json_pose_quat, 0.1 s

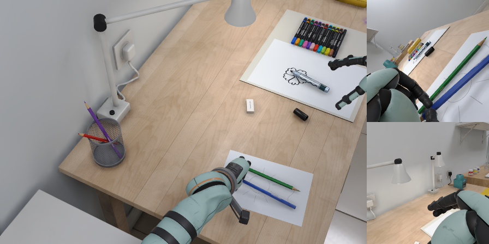R 494 -23 283, 35 69 -63, 93 -36 12, 81, tips 13 -10 103, 18 89 104, 3 90 105. L 497 156 17, 21 -21 -95, -63 72 -30, 0, tips 14 -30 90, 16 -45 92, 5 -37 53. Camera 3 440 910, 61 -18 -77, -30 -95 -1
{"right": {"position": [0.494, -0.023, 0.283], "rotation": [0.196, -0.728, -0.533, -0.384], "gripper": 0.081, "thumb": [0.013, -0.010, 0.103], "index": [0.018, 0.089, 0.104], "middle": [0.003, 0.090, 0.105]}, "left": {"position": [0.497, 0.156, 0.017], "rotation": [0.064, -0.347, 0.925, -0.140], "gripper": 0.000, "thumb": [0.014, -0.030, 0.090], "index": [0.016, -0.045, 0.092], "middle": [0.005, -0.037, 0.053]}}

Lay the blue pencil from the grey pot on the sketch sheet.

{"left": {"position": [0.496, 0.157, 0.012], "rotation": [0.065, -0.347, 0.925, -0.139], "thumb": [0.015, -0.036, 0.088], "index": [0.017, -0.039, 0.088], "middle": [0.005, -0.037, 0.054]}}
